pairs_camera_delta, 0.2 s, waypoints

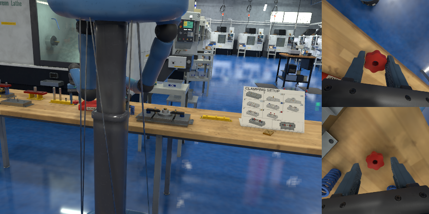R -275 29 1880, -6 96 27, -67 16 -73, 62. L -580 -36 1778, -5 96 27, -95 4 -31, 43. Base. Camera 600, 5 -96 -27

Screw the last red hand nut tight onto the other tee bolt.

R: position x=-1 y=+22 z=+7 rotation rx=+0.0 ry=-0.5 rz=-0.1 | L: position x=+0 y=+0 z=+0 grip=-10 | base forward=+0 left=+0 turn_left=+0.0
